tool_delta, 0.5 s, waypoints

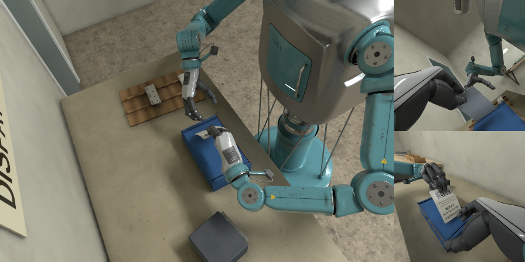R -42 786 626, 49 82 -29, -60 8 -80, 60, tips 15 9 125, 22 84 126, 4 85 126. L -18 748 501, -39 50 78, 23 87 -44, 0, tips 15 -41 123, 21 -51 126, 4 -53 124. Base. Camera 902, -8 82 56, 100 9 0

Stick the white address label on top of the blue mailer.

R509505509499500499499t499500500i500500500m499500500 L501526503500500500501t501492498i499508497m500502499 B500500500
